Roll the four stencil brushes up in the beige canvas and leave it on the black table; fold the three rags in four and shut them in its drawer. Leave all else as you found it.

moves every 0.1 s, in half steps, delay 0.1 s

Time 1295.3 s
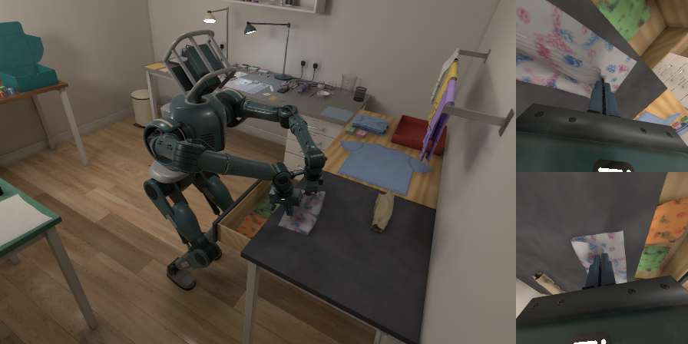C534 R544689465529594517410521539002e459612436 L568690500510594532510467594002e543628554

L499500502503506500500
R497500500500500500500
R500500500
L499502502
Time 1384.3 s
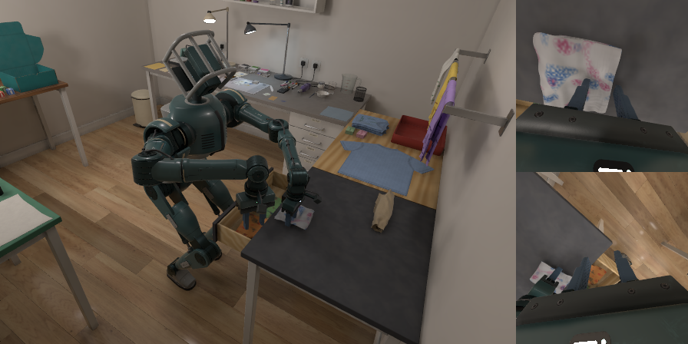C534 R509669427500600500409500459044e434616425 L548702470502600505450505414044e533639541

L500508500
L500508500
L500508503
L500508503
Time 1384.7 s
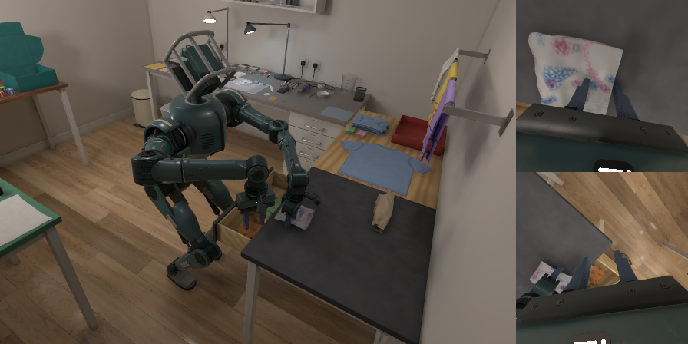C534 R509669427500600500409500459044e434616425 L548704471502600505450505414044e533640541

L500510500
L500508500500500500497
hold
L500508503500500500494
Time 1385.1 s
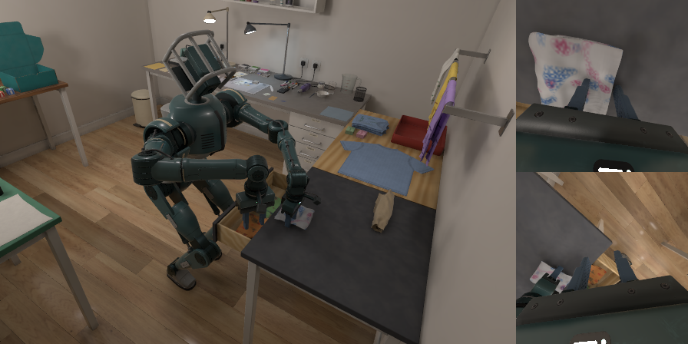C534 R509669427500600500409500459044e434616425 L549704471503600505450506414041e533640541

L502508504
L502508504499500502497
L502508504
L502508504499500502497
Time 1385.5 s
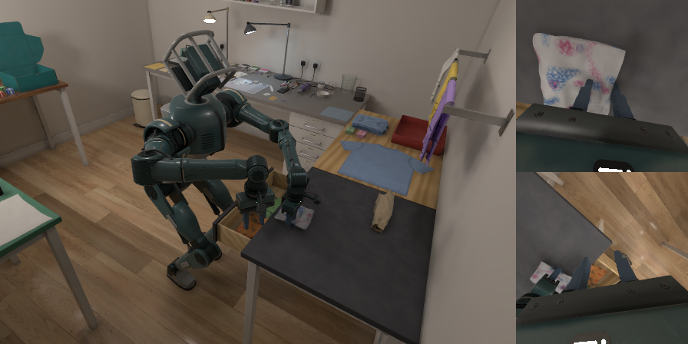C534 R509669427500600500409500459044e434616425 L549704471503600505450505414034e533640542

hold
L502508504500500500496
L504508505
L502508504500498500496
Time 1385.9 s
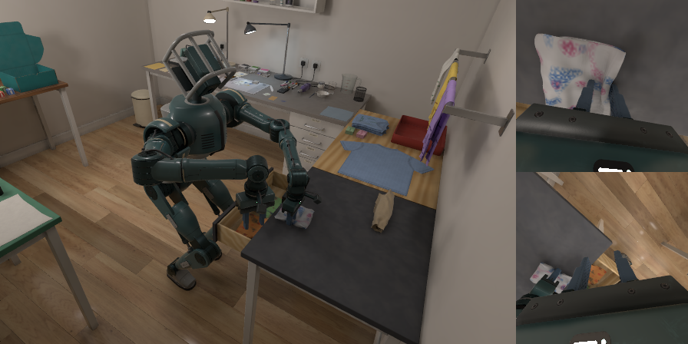C534 R509669427500600500409500459044e434616425 L549704472503600505449506414027e534640543

L502508504
L502508504500500503496
L502508504
L502510504500500500496
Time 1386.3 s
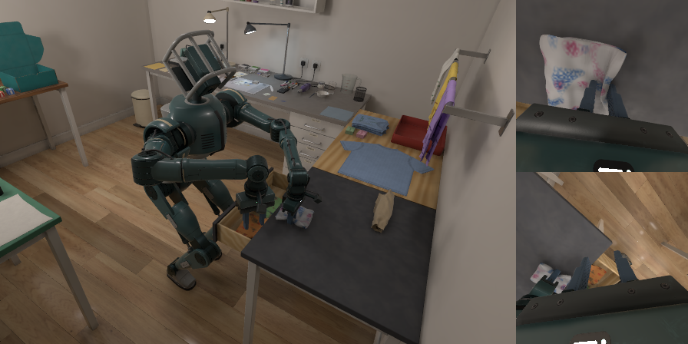C534 R509669427500600500409500459044e434616425 L550704473502600505450505414021e535640543

L503508507
L503508507500500500495
L504508505
L505508506502500501492
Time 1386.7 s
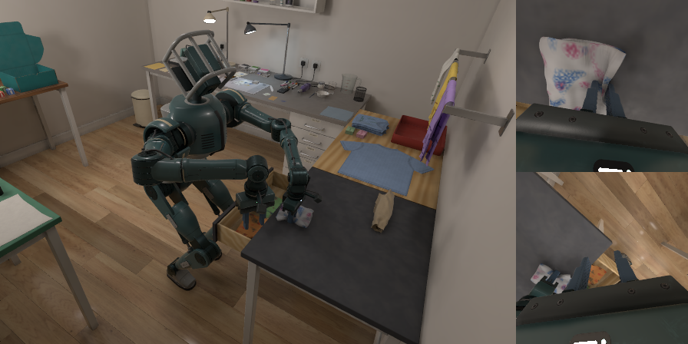C534 R509669427500600500409500459044e434616425 L550704473503600504450505414015e536639544

L504508508502500501492
L504510508500500500495
hold
L503510502
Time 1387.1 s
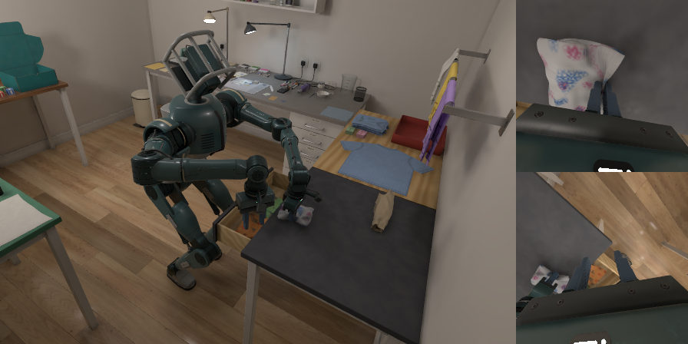C534 R509669427500600500409500459044e434616425 L550704474503600504450505414003e537639545

hold
L502508501
L502508501502498501490
hold
L502508501500500500500
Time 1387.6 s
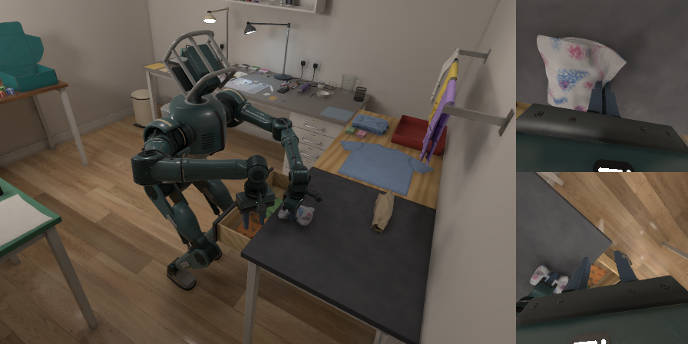C534 R509669427500600500409500459044e434616425 L550704474502600505450505413003e537639545

hold
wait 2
L502506501
L502504501500500500510
L501504498500500500506
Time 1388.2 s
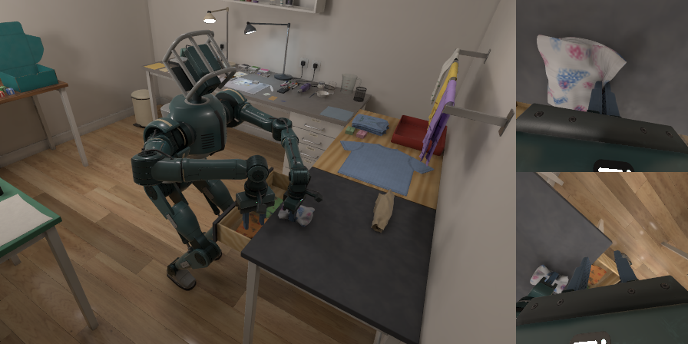C534 R509669427500600500409500459044e434616425 L550704474502600504450505414007e537639545

L500504497500500500509
L496504495
L495504494500500500511
L496502495
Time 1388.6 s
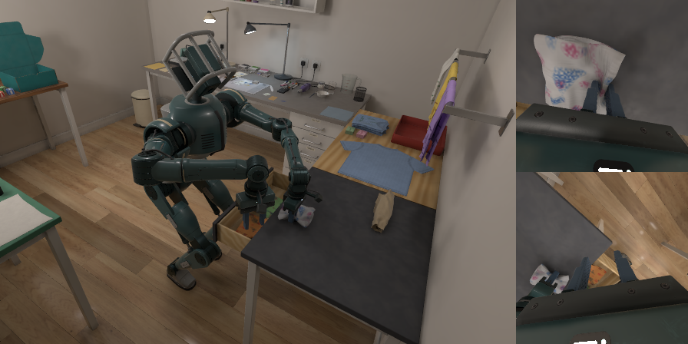C534 R509669427500600500409500459044e434616425 L550704473503600504450505414020e536639544

L497502493502500501507
L496502492
L495502494500500500507
L495502494
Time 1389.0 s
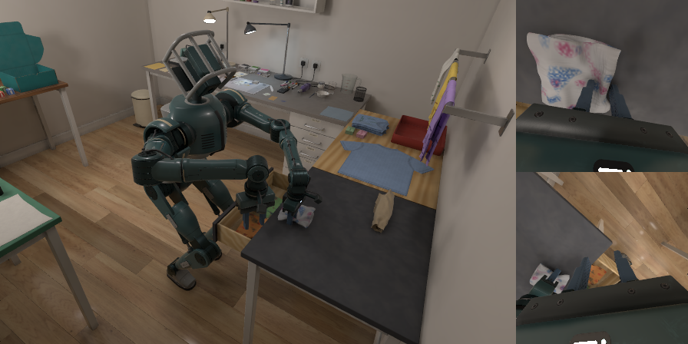C534 R509669427500600500409500459044e434616425 L549704472502600505450506414033e534640542

L497502493500500500506
L497502493
L496502495
L496504495
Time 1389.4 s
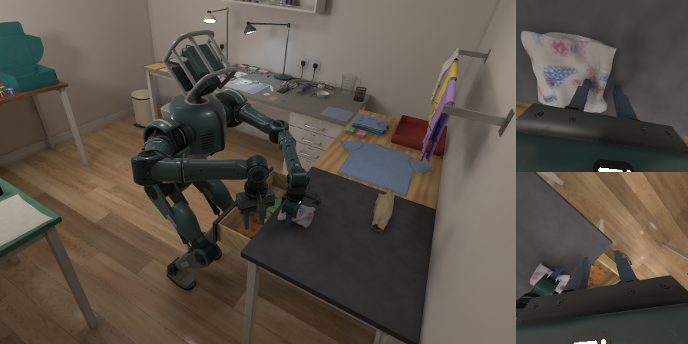C534 R509669427500600500409500459044e434616425 L549704471502600505450506414042e533640541

L498506496
hold
hold
L500498497499500502503
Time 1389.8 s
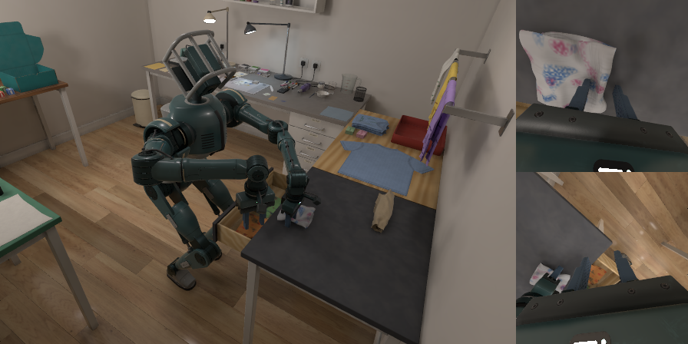C534 R509669427500600500409500459044e434616425 L548704470502600505450506414042e532640540

L498490499
L500480500498500499500
L500474500
L500474500
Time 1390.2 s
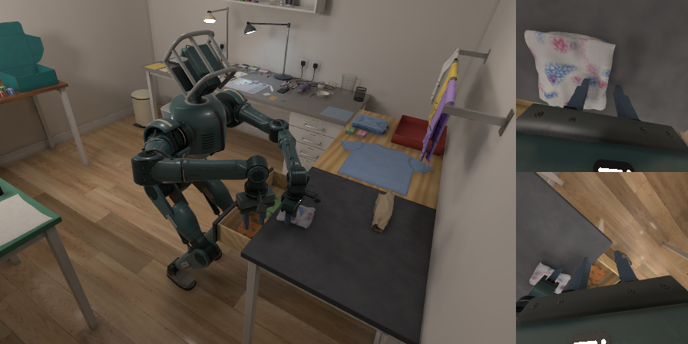C534 R509669427500600500409500459044e434616425 L548700470503600504450505414045e533638541

L500478500
L500482500
L500488500
L500494500
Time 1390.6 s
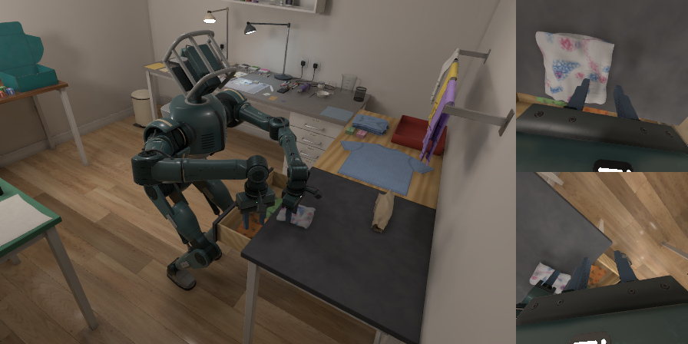C534 R509669427500600500409500459044e434616425 L548696470503600504450505414045e533636541

hold
hold
L500506500501500498497
L502512501505500496500
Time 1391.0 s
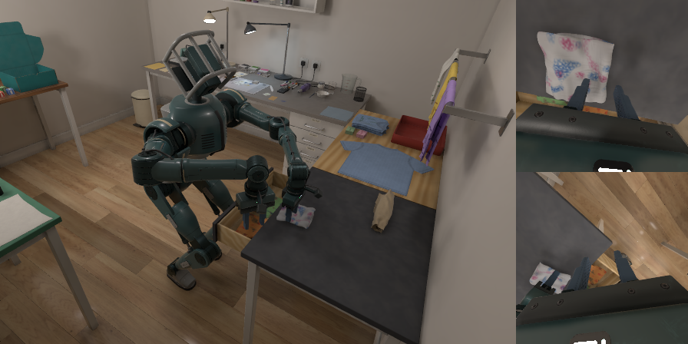C534 R509669427500600500409500459044e434616425 L548697470503600505450506414042e533636541

L503518502508500496500
L502520504508500496500
L502520504505500496500
L502518501
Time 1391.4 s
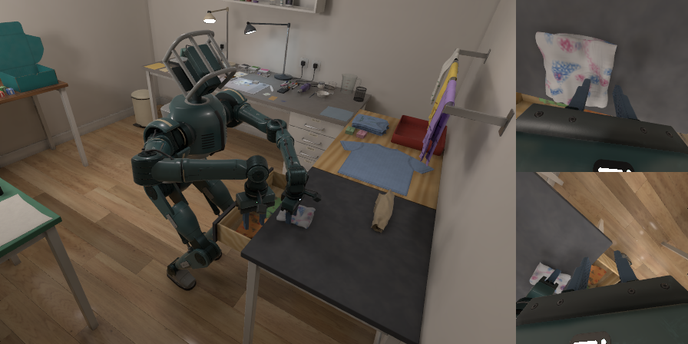C534 R509669427500600500409500459044e434616425 L549700471506599510450512414042e530639539

L502514501
L502510501
hold
hold
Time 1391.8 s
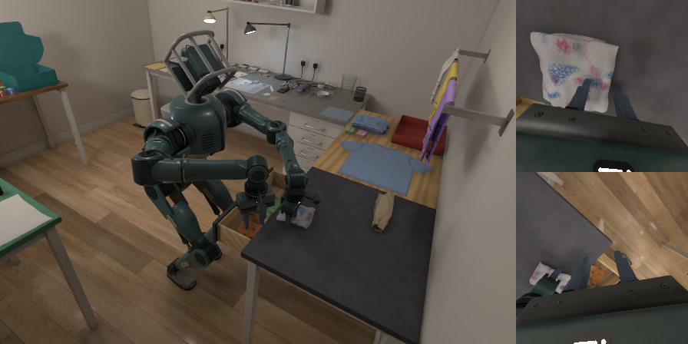C534 R509669427500600500409500459044e434616425 L549703471506599510450512414042e530640539

hold
L500502500
L500504500
L500508503502502501500
L502508501
L500508500
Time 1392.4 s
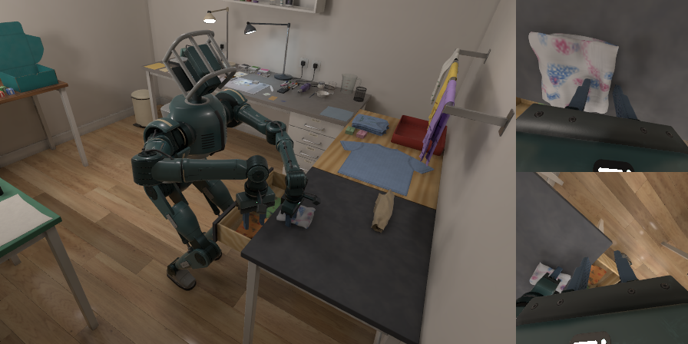C534 R509669427500600500409500459044e434616425 L549703471506599510449512415042e530641538

L500510500
hold
hold
L500508503501500498497
R501500498
